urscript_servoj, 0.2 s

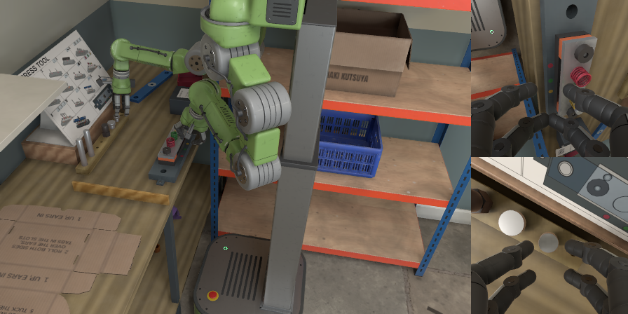R joints 5 6 56 32 38 -104 88, 601 -217 72, 13 8 -99, 51 -86 0, 32, tips 18 -24 147, 18 24 147, -18 24 147, -18 -24 147. L joints -51 -68 56 118 152 93 18, 252 -10 149, 31 -37 -88, 94 -3 34, 26, tips 18 21 147, 18 -21 147, -18 -6 146, -18 5 146. Torso joints 769. Base. Camera -97 1131 985, 13 -78 -62, -98 -19 3
servoj([0.0796, 0.0999, 0.9696, 0.5624, 0.6588, -1.8224, 1.5306]) # right
rq_move(190) # right
set_thumb([0.018, -0.024, 0.147]) # right
set_index([0.018, 0.024, 0.147]) # right
set_middle([-0.018, 0.024, 0.147]) # right
set_ring([-0.018, -0.024, 0.147]) # right
servoj([-0.8947, -1.1808, 0.9747, 2.0612, 2.6462, 1.6194, 0.3128]) # left
rq_move(202) # left
set_thumb([0.018, 0.021, 0.147]) # left
set_index([0.018, -0.021, 0.147]) # left
set_middle([-0.018, -0.006, 0.146]) # left
set_ring([-0.018, 0.005, 0.146]) # left
set_torso([0.769])
set_base([0.000, 0.000, 0.0000])

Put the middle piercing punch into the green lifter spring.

servoj([0.0792, 0.1028, 0.9603, 0.5611, 0.6542, -1.8123, 1.5256]) # right
set_ring([-0.018, -0.023, 0.147]) # right
set_thumb([0.018, 0.022, 0.147]) # left
set_middle([-0.018, 0.005, 0.141]) # left
set_ring([-0.018, -0.006, 0.141]) # left
